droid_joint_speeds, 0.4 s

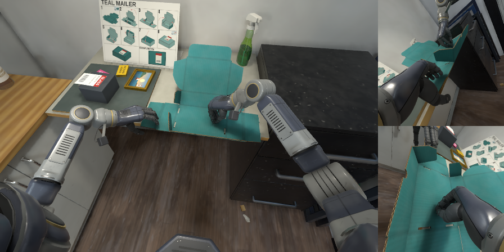R joints 19 54 -56 66 63 -68 -34, 582 -31 917, 1 1 -100, 46 89 2, 0, tips 15 43 123, 22 49 125, 5 47 123, -12 51 122, -28 53 109. L joints 71 41 -71 78 97 -65 -72, 517 232 907, 24 -37 -90, -50 75 -44, 58, tips 15 -10 124, 21 -84 125, 4 -83 125, -13 -84 122, -27 -86 109. Torso joints 621. Base. Head 8 52. Camera 104 11 1475, 61 9 -79, 14 -99 0

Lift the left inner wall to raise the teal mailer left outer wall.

[0.00, 0.00, 0.00, 0.00, 0.00, 0.00, 0.00, 1.00, 0.000, 0.000, 0.000, 0.000, 0.000, 0.000, 0.000, 0.000, 0.000, 0.000, 0.000, 0.000, 0.000, 0.000, 0.000, -0.28, 0.23, 0.12, -0.18, 0.12, -0.03, 0.05, 0.40, 0.000, -0.003, 0.000, 0.000, 0.005, 0.000, 0.000, 0.003, 0.000, 0.000, 0.005, 0.000, 0.001, 0.006, 0.002, 0.000, 0.000, 0.000, 0.000, 0.00, 0.00]
